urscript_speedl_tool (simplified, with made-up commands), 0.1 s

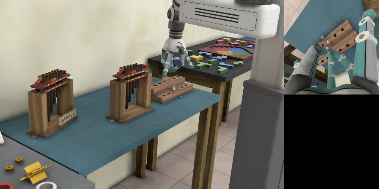R 162 475 1651, -1 100 0, -75 0 66, 1, tips 0 -7 140, 104 -34 137, 7 7 142, -6 6 142, -104 -34 137. Base. Camera 1223, 2 34 94, 100 -5 0

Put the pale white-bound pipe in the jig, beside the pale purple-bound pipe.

speedl(in_tool([-0.037, -0.005, 0.122, -0.02, 0.02, -0.14]), a=5)
rq_move(255)
set_thumb([0.000, -0.060, 0.042])
set_index([0.052, -0.015, -0.046])
set_middle([0.034, 0.043, 0.034])
set_ring([-0.032, 0.044, 0.028])
set_little([-0.054, -0.016, -0.047])
set_base([0.000, 0.000, 0.00])
